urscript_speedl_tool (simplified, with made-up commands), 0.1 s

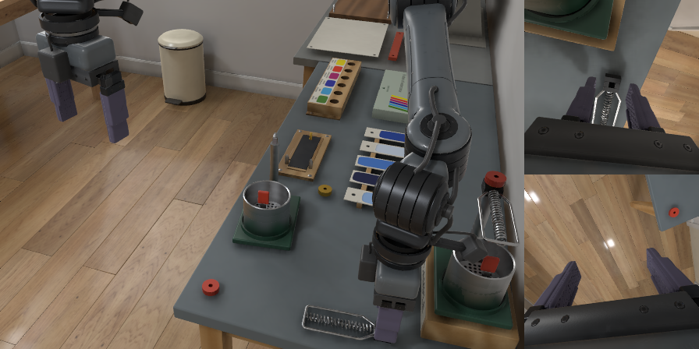R -235 358 618, 0 100 0, 84 0 -54, 94. L 178 564 447, 3 100 0, -23 0 -97, 44. Base. Camera 603, 1 59 81, 100 -1 0

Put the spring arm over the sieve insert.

right: speedl(in_tool([0.000, 0.000, 0.000, 0.00, 0.00, 0.00]), a=5)
right: rq_move(0)
left: speedl(in_tool([-0.009, 0.004, 0.057, -0.02, 0.18, 0.05]), a=5)
left: rq_move(136)
set_base([0.000, 0.000, 0.00])
